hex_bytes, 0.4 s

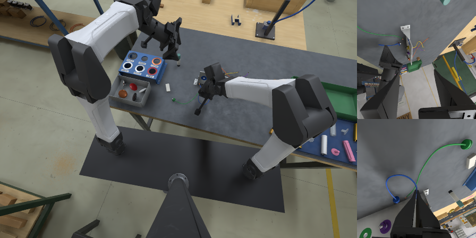R 119 627 386, -10 83 55, -81 -39 44, 2. L -4 442 499, 80 60 7, 12 -27 96, 75. Camera 680, 0 93 36, 100 0 0

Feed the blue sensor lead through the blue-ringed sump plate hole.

7CF83A8128BF621B1AFFF800800800800800800000
